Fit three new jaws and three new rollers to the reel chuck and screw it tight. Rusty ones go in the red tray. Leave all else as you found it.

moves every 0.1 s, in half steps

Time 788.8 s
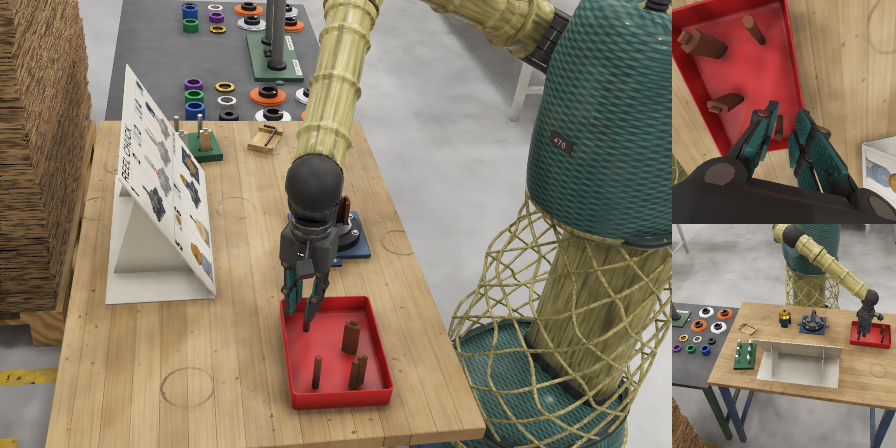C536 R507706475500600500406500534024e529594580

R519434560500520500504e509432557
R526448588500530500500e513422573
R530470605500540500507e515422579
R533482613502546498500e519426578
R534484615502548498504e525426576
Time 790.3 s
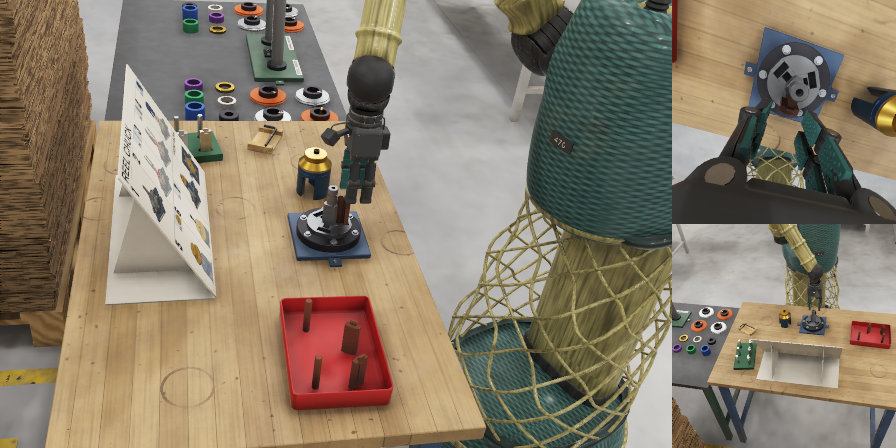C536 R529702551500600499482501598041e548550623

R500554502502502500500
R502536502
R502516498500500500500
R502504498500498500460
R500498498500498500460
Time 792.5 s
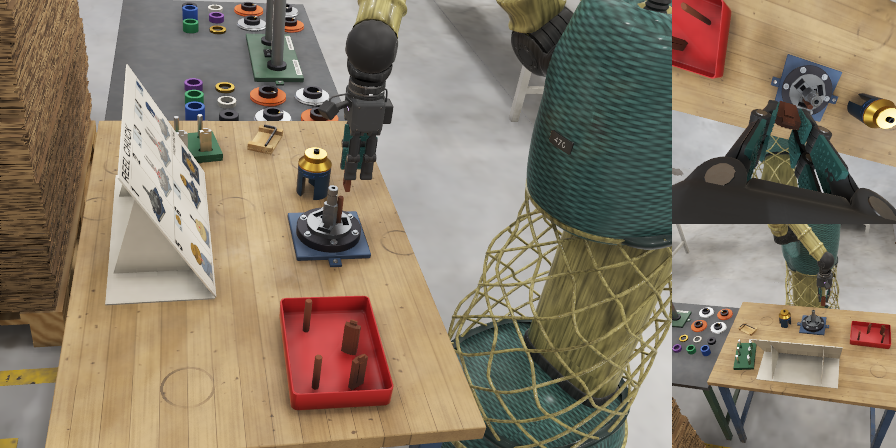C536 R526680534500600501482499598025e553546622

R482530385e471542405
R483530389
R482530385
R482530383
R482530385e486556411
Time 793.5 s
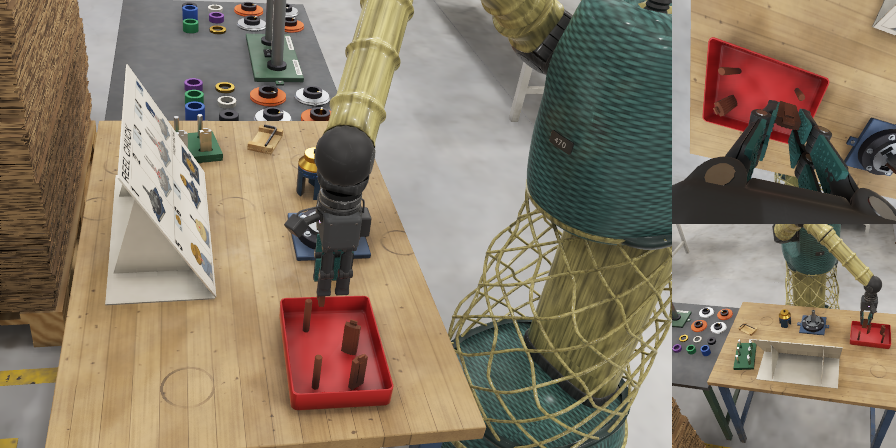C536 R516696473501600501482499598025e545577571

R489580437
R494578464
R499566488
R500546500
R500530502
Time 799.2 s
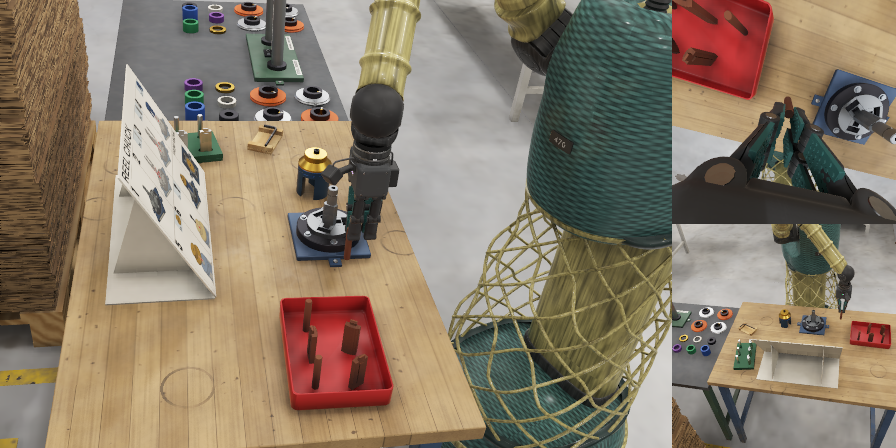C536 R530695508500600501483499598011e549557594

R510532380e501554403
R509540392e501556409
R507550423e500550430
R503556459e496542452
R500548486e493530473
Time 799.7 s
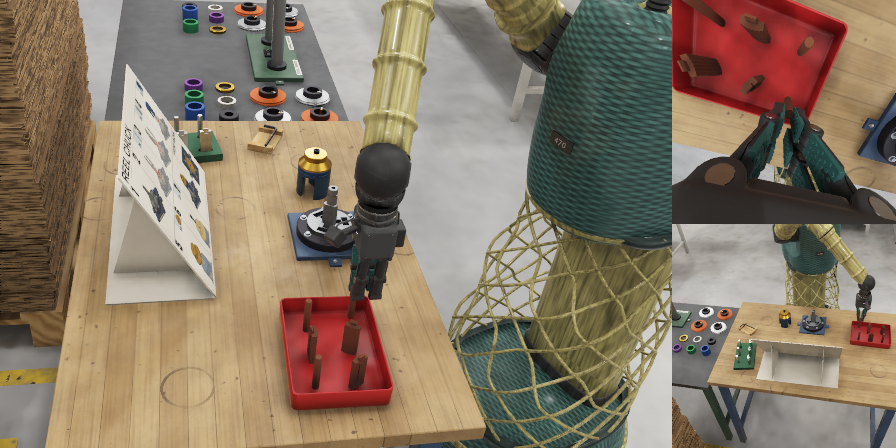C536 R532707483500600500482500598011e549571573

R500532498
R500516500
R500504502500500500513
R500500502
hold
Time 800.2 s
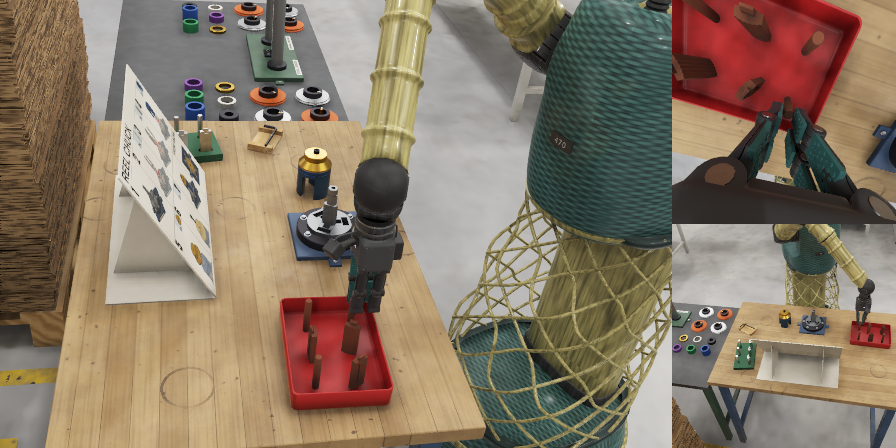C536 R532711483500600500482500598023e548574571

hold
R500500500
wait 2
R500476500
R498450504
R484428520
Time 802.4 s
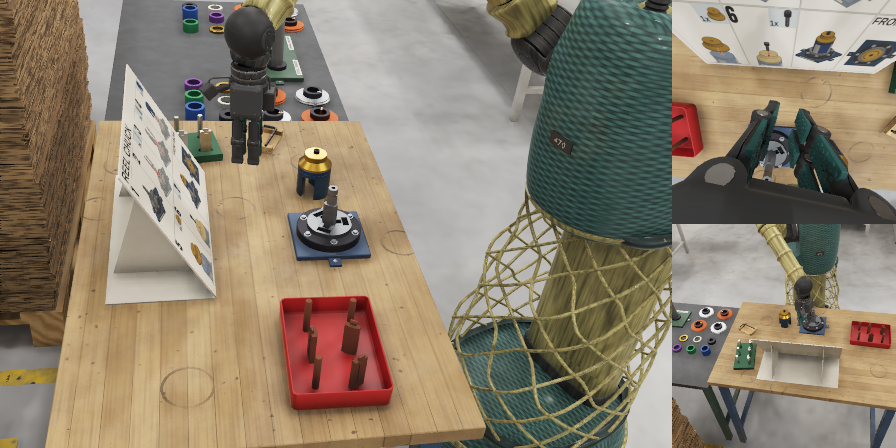C536 R473682551500600500505500600024e534563634

R422480590500512500500e491512557
R422480590500512500500e492514553
R422480590502510502500e492514549
R422478588502510502500e489516546
R424480590502510500500e489520544
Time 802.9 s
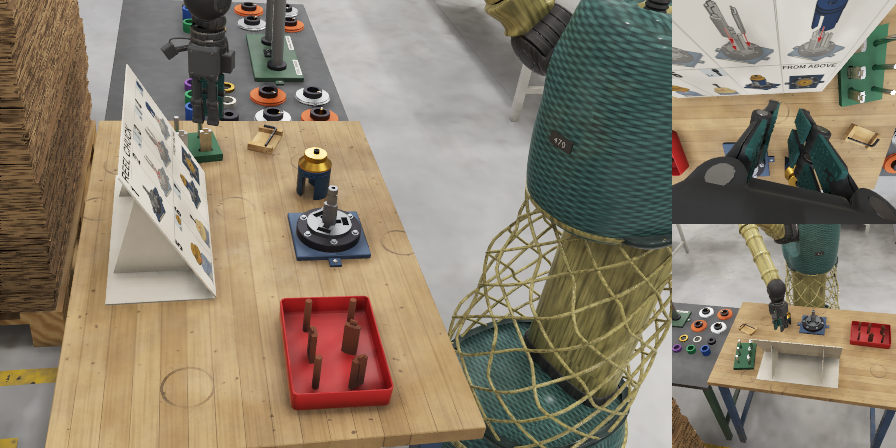C536 R452676576500600500515500599024e531567649

R424480590500510500500e489522540
R422480590500510502500e488524536
R422480590502510502500e485526530
R424484590502510502500e483530526
R424488588500510502500e480532522
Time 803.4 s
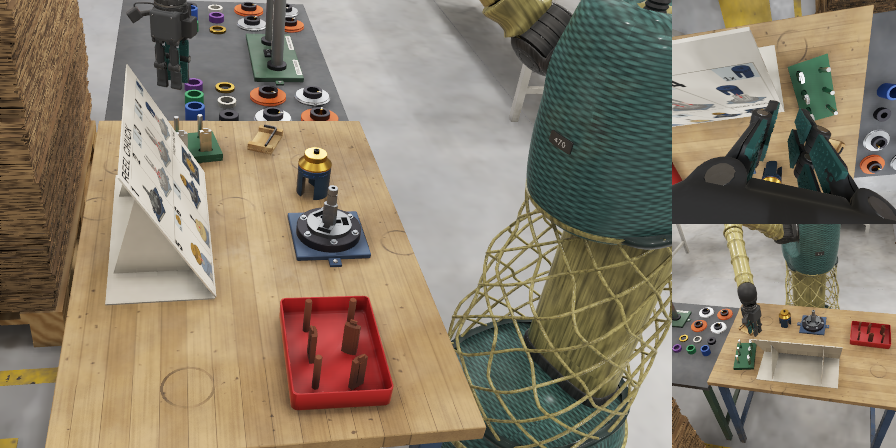C536 R430671601500600500525500597024e527574659

R424504588500508502500e474542517
R425526585502508502500e469550512
R436558574502508500500
R450584556500506502500
R470598536500506502500
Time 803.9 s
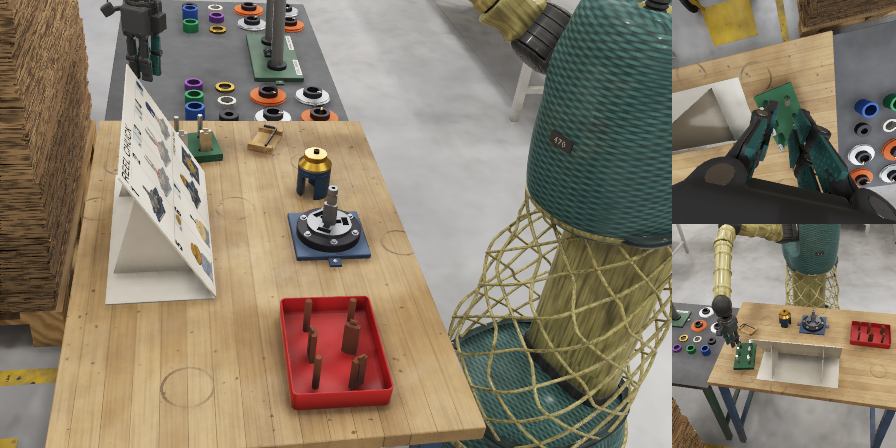C536 R412682622501600499532500595024e519589662

R486596518502504502500
R495576505e484538498
R500550498
R502524500
hold
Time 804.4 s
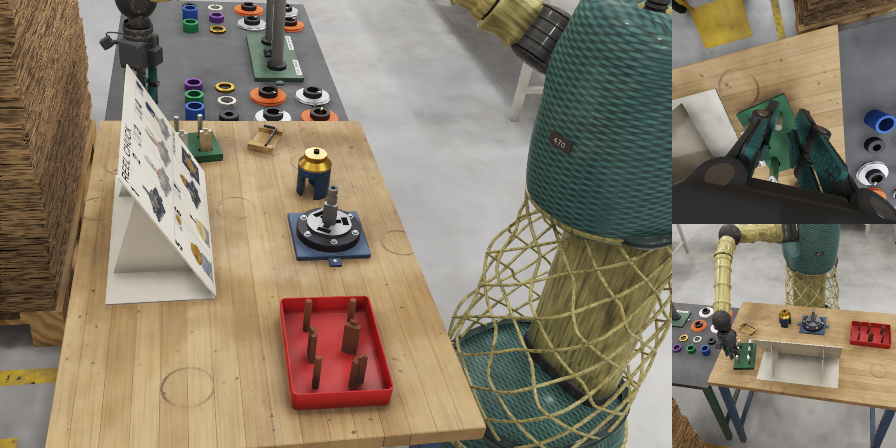C536 R409700625500600500533500594024e515598662

hold
R502498498
hold
hold
R504524496
R505548493
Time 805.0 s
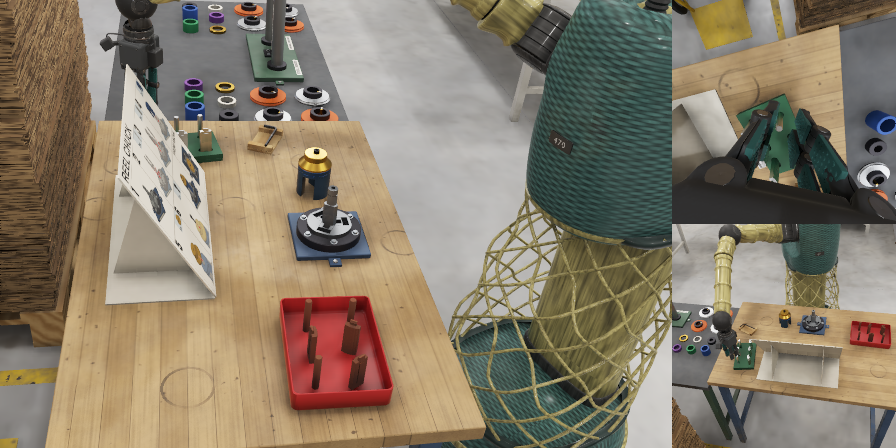C536 R410702624500600500533500594024e514598661

R504552496500502500500
R500538498
R502518500
hold
hold
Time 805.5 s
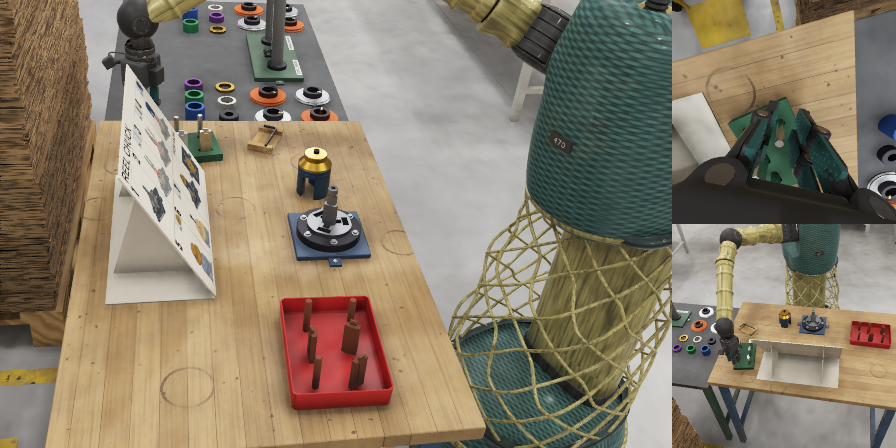C536 R410710624500600500534500594024e512602660

R502500500500500500476
hold
hold
hold
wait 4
R502496498
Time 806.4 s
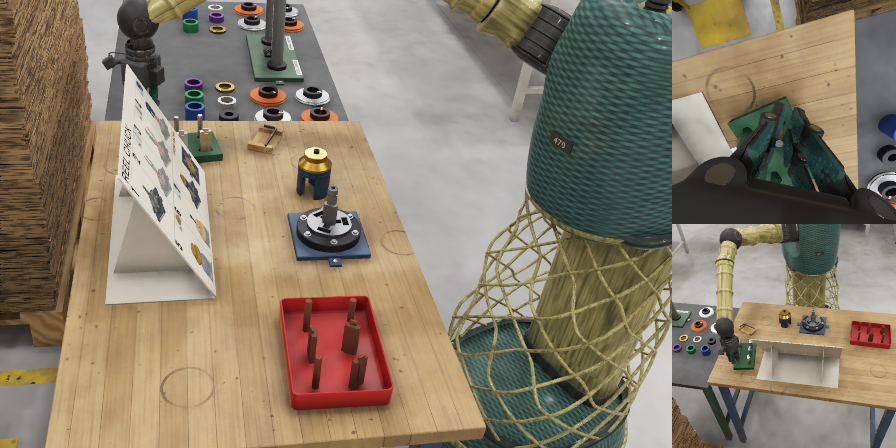C536 R410711624500600500534500594011e512602660

hold
hold
hold
R502480498
R502460498
R507434495500502500500e515468510
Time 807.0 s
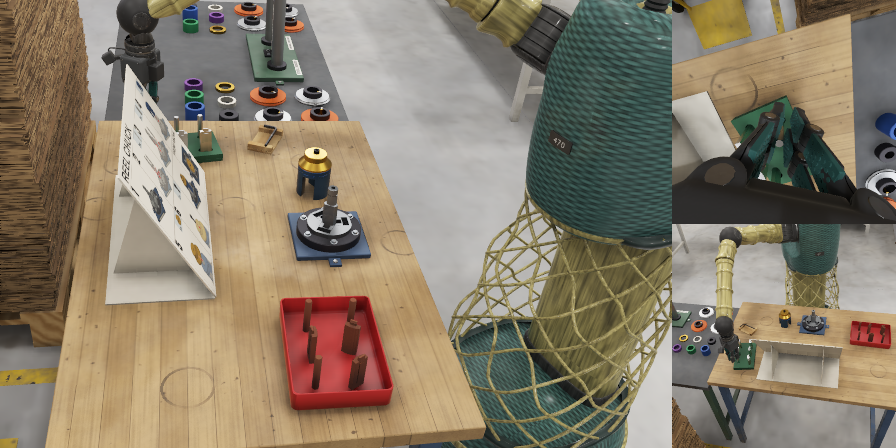C536 R410707624500600500534500594011e513600660

R521418487500504500500e522454514
R547422468500506500500
R575440449500510500500
R595464436500512498500
R605486431500514498500e537434492
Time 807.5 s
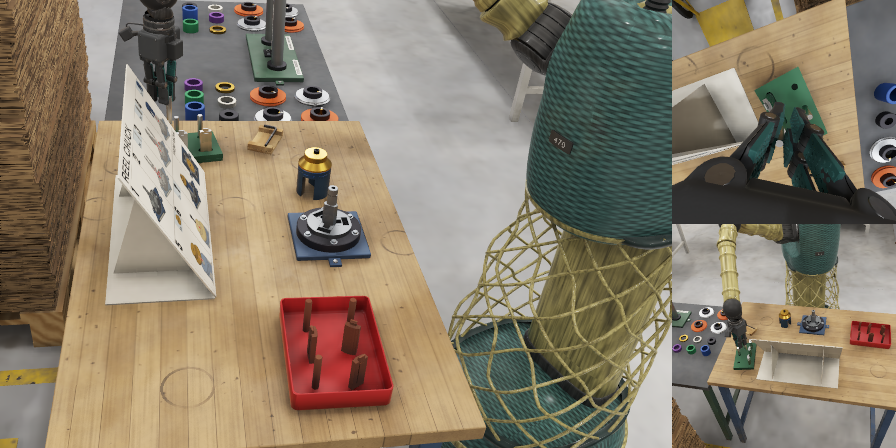C536 R425690614499600500541501591011e523582662

R605500433502516498500e535442488
R603502434500516498500
R605500431500516498500
R606500429500518498500
R606500427500518498500e535450458
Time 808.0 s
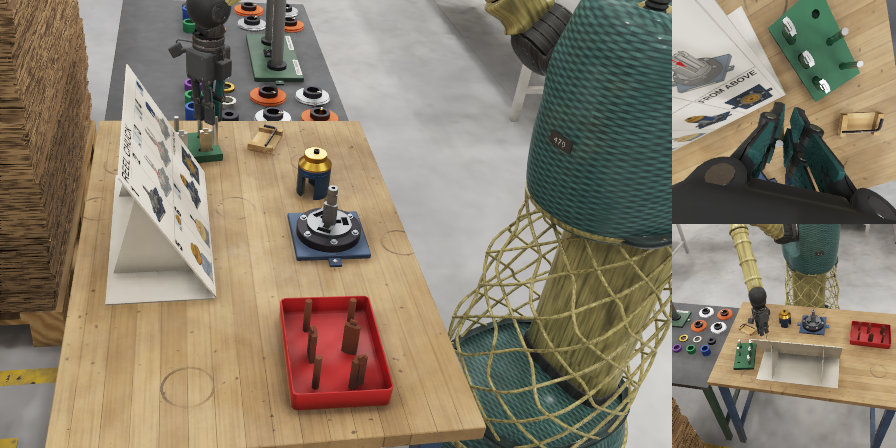C536 R453690596499600500555500584011e533565655

R604500429500518498500e535454458
R605500431500518498500e537454451
R604500429500516498500
R604500429500516498500
R604500429498516498500e541462441
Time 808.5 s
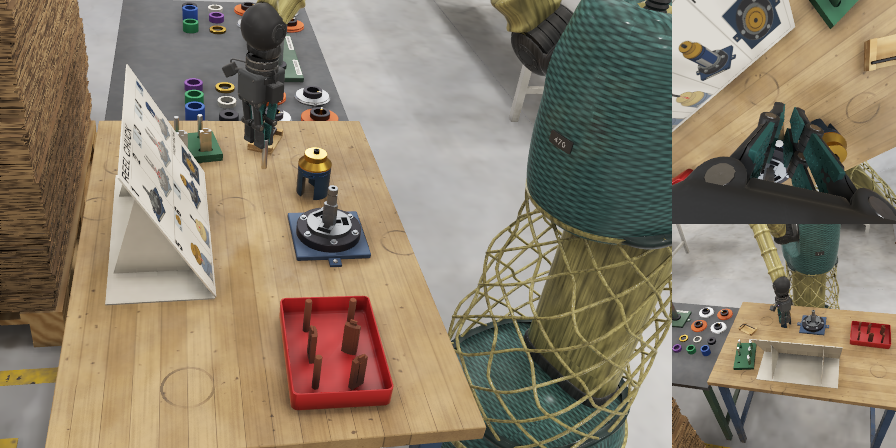C536 R481690577499600501568500573011e544552639

R607502431498514498500e542466443
R603504434500512498500e541470439
R593516437500510498500e532480434
R580532444500508498500e521492435
R548542466500506498500e502506449
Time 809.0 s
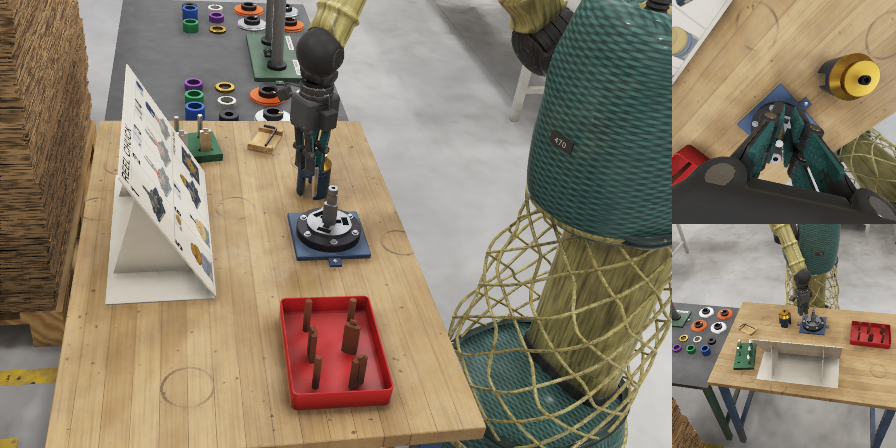C536 R507694560500600501576500565011e555545621

R519542488e489514471
R504526498e487512489
R502508500498500500500e496504498
Re500498502
hold
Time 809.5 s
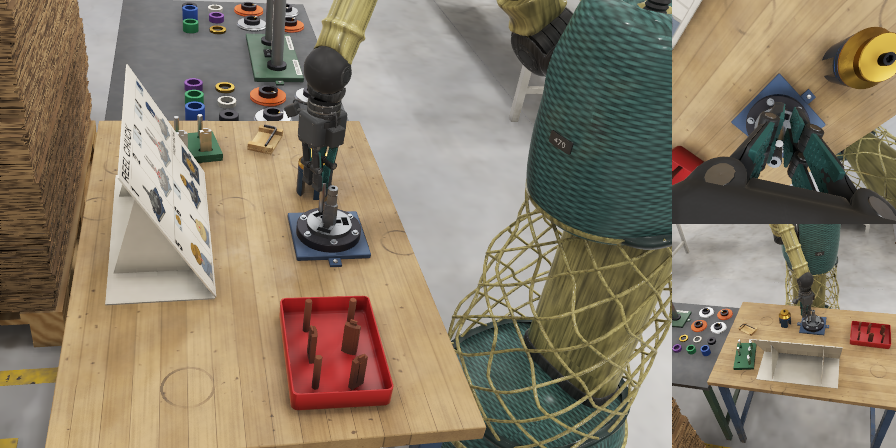C536 R510700558500600500577500564011e553547617

hold
hold
hold
R504500498
R505502493498500498500
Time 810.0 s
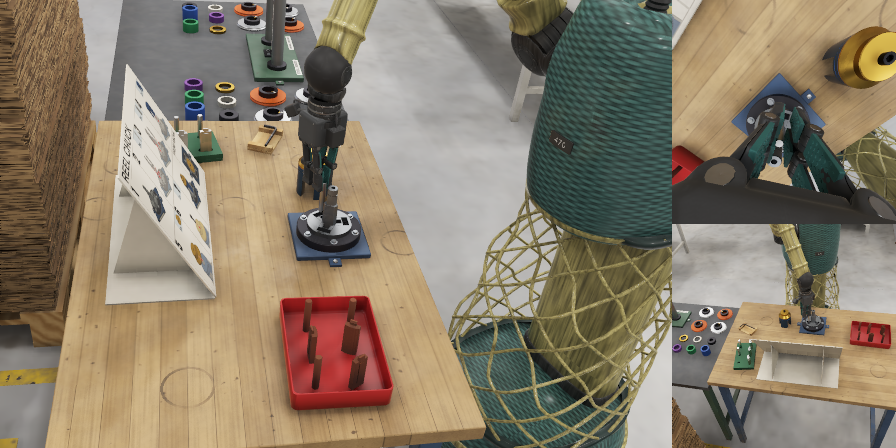C536 R510700558500600500576500564011e553547617

R507504491496500496500
R507504493496500496500
R505506495496500496500
R504508498
R502512498
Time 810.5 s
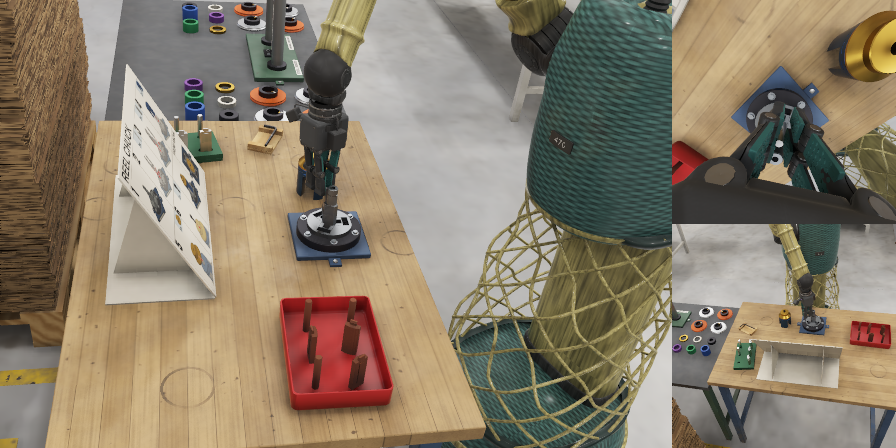C536 R512702557503600497576500564011e550549619

R500514498500500500500
R502514498502500502500
R502512500504500504500
R500508500
hold
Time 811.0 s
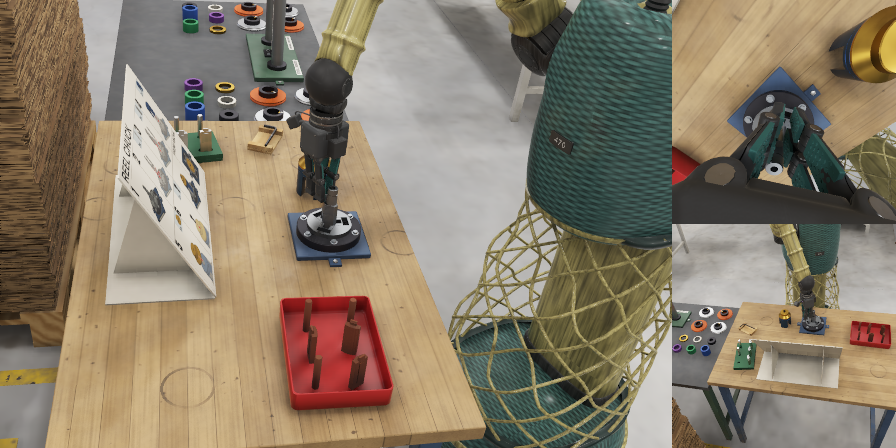C536 R512705557501600499576500565011e550550614

hold
hold
R502500500500500502500
R502500500500500502513
hold
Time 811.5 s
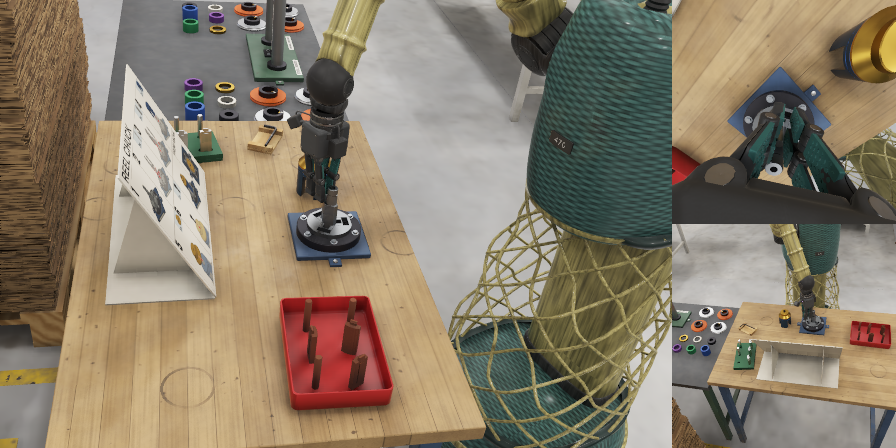C536 R512705557501600499576500565011e551549614

hold
hold
R500486498
R500462498e513484523
R485444512500496500500e514480547
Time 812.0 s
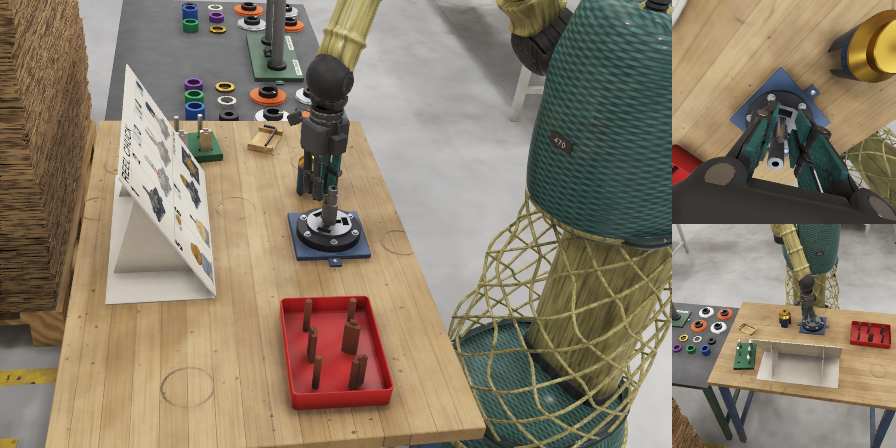C536 R512702556501600499576500565024e552548616

R462436533500490500500e504484570
R436448552502482500500e486500584
R413474567502476500500e466520587
R404494574500472500500e456534586
R402498576500468500500e455540584
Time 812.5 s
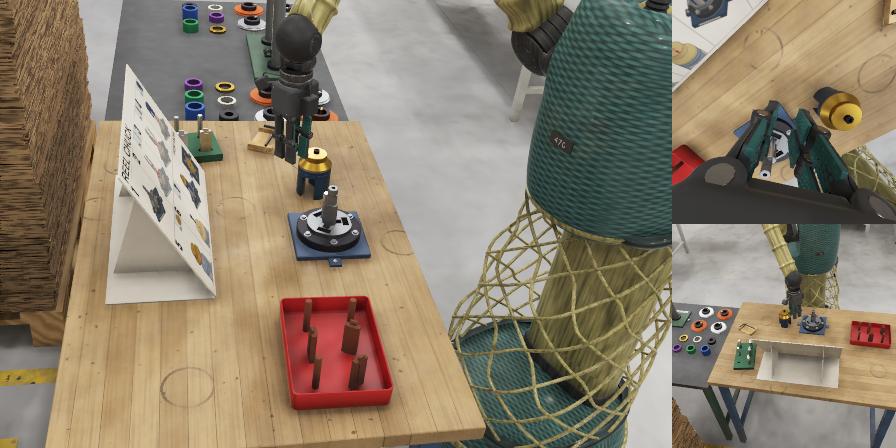C536 R493691571501600499563500577024e547550638

R404498576502466502500e459544581
R404498576502464502500e461546577
R402498576500462502500e464548575
R402498576500462502500e466550570
R404498576502462502500e467554564
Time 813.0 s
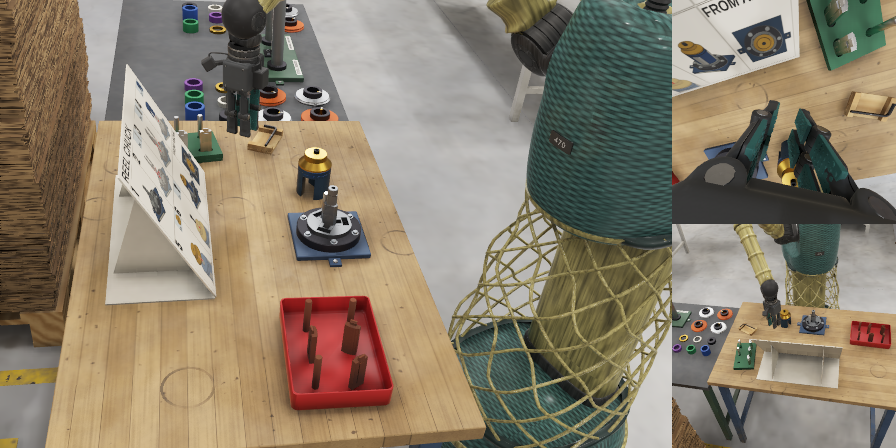C536 R467690592501600499533500594024e536563660

R404496574502462502500e471554558
R404498574500464502500e472554550
R404496574500464504500e473554543
R404498574500466504500e474554535
R404498574500470502500e473554525
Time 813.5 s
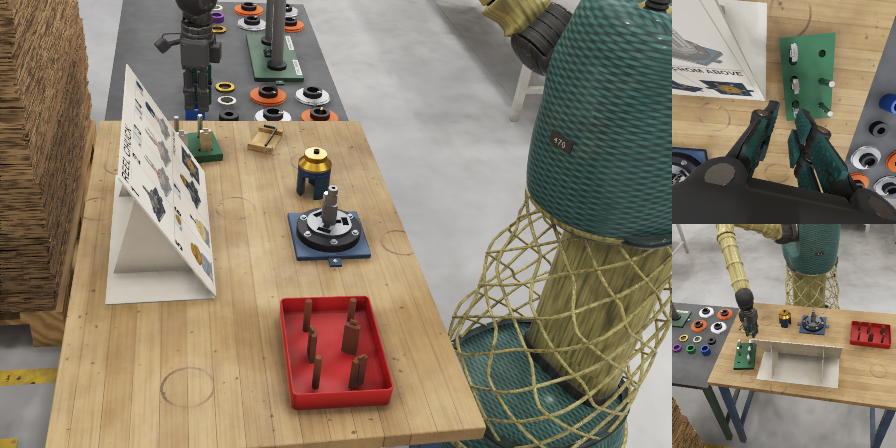C536 R440690612501600499499501600024e528579674

R409508569502474502500e470556516
R420528560502478502500
R445542543500486502500
R474544519500494502500
R494530503
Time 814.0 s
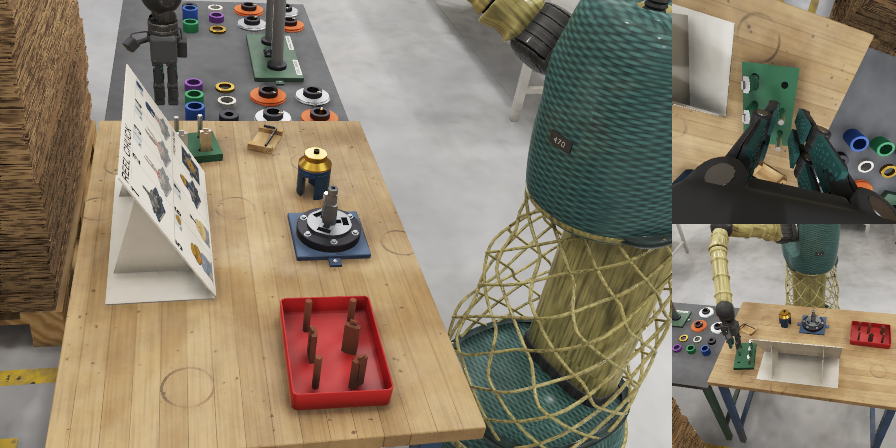C536 R422697626501600500483501598024e521592676

R504512496
hold
R502498498500500502500
R500500500
hold
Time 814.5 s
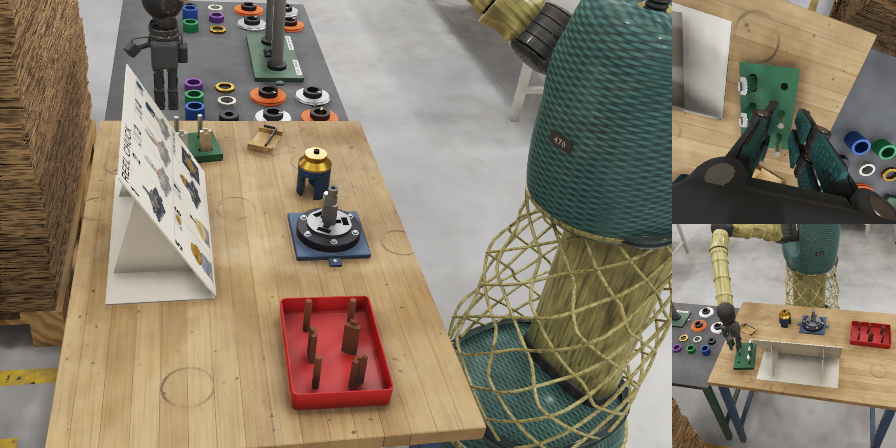C536 R422699626500600500483500598024e521593675

hold
R502498498
hold
R502506498
R500522500
R500536500
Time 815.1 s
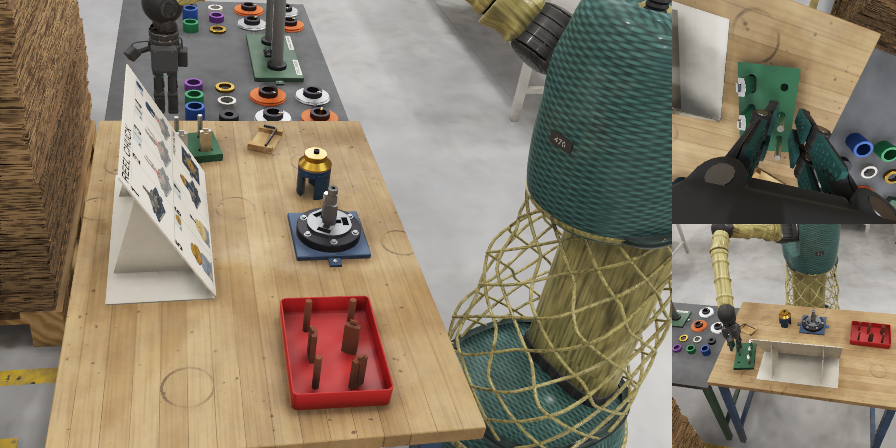C536 R422702626500600500483500598024e520593675

R500542500
R502540500e490522501
R502528500
R502516500
R502506498
